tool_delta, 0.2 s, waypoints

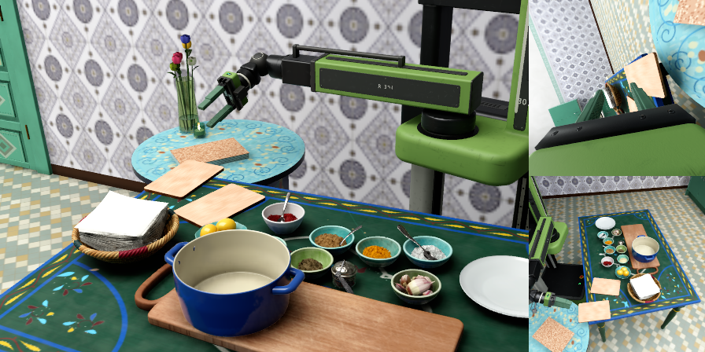R -201 649 1799, -63 38 -67, 26 93 28, 58. Camera 800, -2 43 90, 100 5 0

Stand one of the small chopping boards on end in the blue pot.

R500506502500500500500
